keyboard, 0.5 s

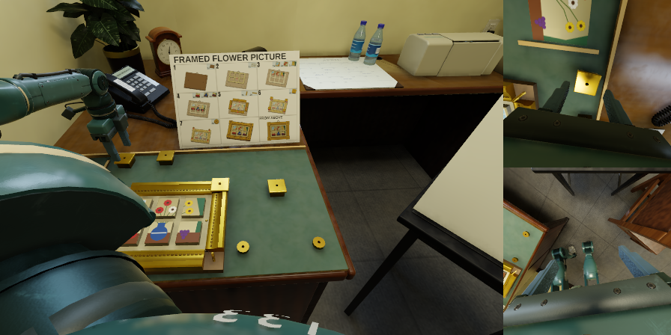R 355 227 79, 0 100 0, 80 0 -61, 110. L -392 456 569, 0 100 0, 5 0 100, 62. Base. Head 37 43. Camera 1274, 0 68 73, 100 0 0

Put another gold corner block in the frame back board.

L> a2 f22
